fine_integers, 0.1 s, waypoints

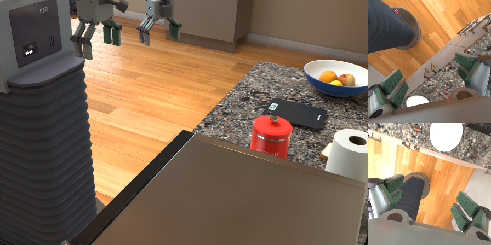R 483 -156 366, 0 0 -100, 0 -100 0, 112. L 465 204 287, 0 0 -100, 44 90 -1, 112. Camera 1134 -982 753, -37 78 -50, 89 45 4
48349,-15588,36613,31415,-28,-30,11191,46489,20448,28653,-7067,-30583,84,11198

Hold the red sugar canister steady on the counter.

48356,-15617,36592,31420,-31,-14,11194,46511,20417,28676,-4645,-31038,92,11200
